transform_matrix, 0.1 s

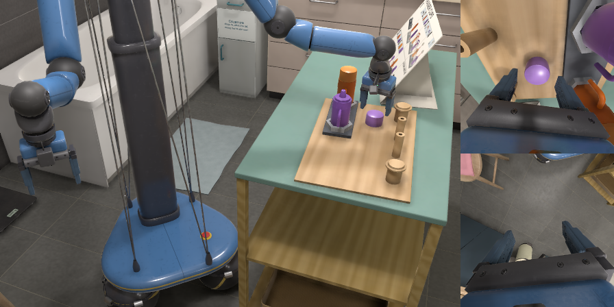R 481 -332 181, 0 0 -100, 0 100 0, 94. L 342 686 73, -9 13 -99, -84 -54 0, 75. Base. Camera 1465 -259 886, -76 29 -58, 37 93 -2
right matrix: -1.000 0.000 0.000 0.481 0.000 1.000 0.000 -0.332 0.000 0.000 -1.000 0.181; gripper: 0.094
left matrix: 0.534 -0.841 -0.087 0.342 -0.831 -0.541 0.129 0.686 -0.156 0.003 -0.988 0.073; gripper: 0.075
base: 0.000 0.000 0.000

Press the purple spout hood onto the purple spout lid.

left matrix: 0.533 -0.842 -0.080 0.341 -0.832 -0.540 0.131 0.686 -0.154 -0.003 -0.988 0.068
